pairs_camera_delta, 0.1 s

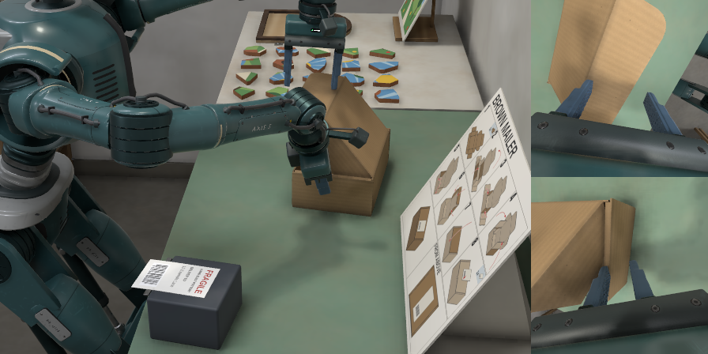R 104 4 1551, 22 53 82, 8 83 -56, 30. L 86 -183 1627, -6 89 46, -100 -7 1, 78. Base. Camera 814, -1 -88 -47

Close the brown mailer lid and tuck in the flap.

R: position x=+0 y=+1 z=+1 rotation rx=-0.2 ry=+0.0 rz=+0.1 grip=-1 | L: position x=+1 y=+3 z=-3 rotation rx=+0.9 ry=+0.8 rz=-0.4 | base forward=+0 left=+0 turn_left=+0.0
